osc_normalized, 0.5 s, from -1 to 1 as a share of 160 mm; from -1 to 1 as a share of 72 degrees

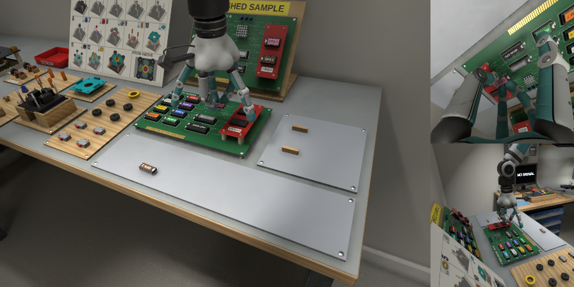R 612 153 80, -1 0 -100, 92 39 -1, 13, tips 0 -15 146, 90 -29 145, 8 12 146, -8 12 146, -91 -29 145. Camera 269 -257 406, 48 60 -64, 74 -67 -7

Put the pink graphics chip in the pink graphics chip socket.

[0.374, -0.158, -0.122, 0.001, -0.004, -0.022, 1.00, 0.000, 0.000, 0.000, 0.000, 0.000, 0.000, 0.000, 0.000, 0.000, 0.000, 0.000, 0.000, 0.000, 0.000, 0.000]
